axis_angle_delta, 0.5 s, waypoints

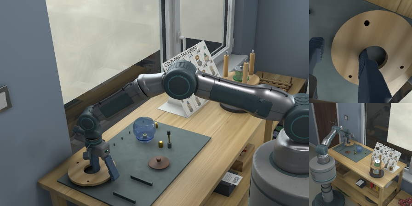R 704 288 25, 1 0 -100, 100 4 1, 80. Base. Camera -194 1115 946, 52 -72 -46, -82 -57 -4

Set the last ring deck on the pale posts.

position: 0.0 0.0 -0.1; rotation: -0.66 0.75 -0.06 0.1; gripper: 5.4
base: 0.0 0.0 0.0
